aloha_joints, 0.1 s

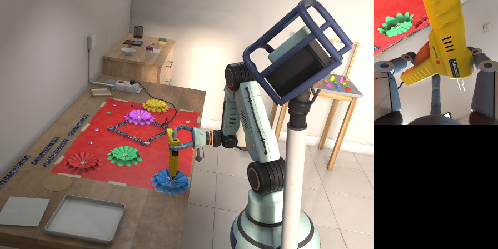R joints 66 30 135 -76 -90 -18, 346 -271 930, 98 19 -12, 0 53 85, 75, tips 0 -52 147, 61 33 147, -13 8 132. Torso joints 158. Base. Camera 222 1124 1722, 4 -89 -45, -99 -11 13
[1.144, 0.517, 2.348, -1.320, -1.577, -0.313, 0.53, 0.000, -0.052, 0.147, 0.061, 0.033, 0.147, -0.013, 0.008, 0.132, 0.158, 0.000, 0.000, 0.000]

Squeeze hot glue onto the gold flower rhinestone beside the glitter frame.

[1.144, 0.516, 2.349, -1.321, -1.576, -0.310, 0.42, -0.001, -0.036, 0.145, 0.052, 0.028, 0.148, -0.009, 0.001, 0.128, 0.158, 0.000, 0.000, 0.000]
